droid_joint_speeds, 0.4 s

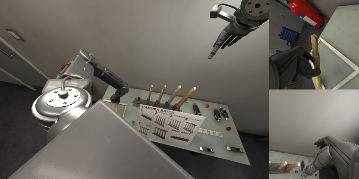R joints 117 16 -96 86 81 -81 71, 569 7 627, 0 0 -100, 100 0 0, 81, tips 13 -10 103, 18 89 104, 3 90 105, -11 90 102, -24 88 86. L joints 68 58 -127 94 75 -70 155, 282 388 128, -24 -27 -93, 44 -89 14, 11, tips 13 -21 104, 13 -52 106, 6 -37 54, -8 -35 48, -18 -35 43. Torso joints 896. Base. Head 39 55. Camera 110 47 835, 44 36 -82, 63 -78 0

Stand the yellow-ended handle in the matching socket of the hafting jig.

[0.00, 0.00, 0.00, 0.00, 0.00, 0.00, 0.00, 0.00, 0.000, 0.000, 0.000, 0.000, 0.000, 0.000, 0.000, 0.000, 0.000, 0.000, 0.000, 0.000, 0.000, 0.000, 0.000, 0.04, 0.04, 0.00, 0.06, -0.01, -0.04, 0.01, 1.00, 0.001, -0.003, -0.002, -0.001, 0.002, -0.003, 0.000, -0.003, -0.001, -0.001, -0.003, -0.001, -0.001, -0.004, -0.004, 0.000, 0.000, 0.000, 0.000, 0.00, 0.00]
